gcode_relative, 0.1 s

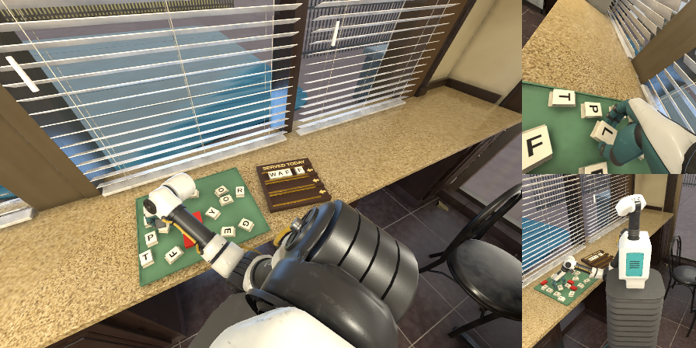R 522 -184 40, 0 0 -100, 88 47 0, 29, tips 15 25 124, 23 69 125, 7 69 125, -10 40 61, -20 39 55. Base. Head -56 46. Camera 37 -70 677, 39 -58 -72, -83 -56 0

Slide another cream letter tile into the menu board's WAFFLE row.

G91 G1 X-4.0 Y-8.7 Z5.2 A0.0 B0.0 C0.8 S14.5
M100 (ring) 0.1 0.4 -1.6
M100 (little) -0.3 -0.1 -1.3
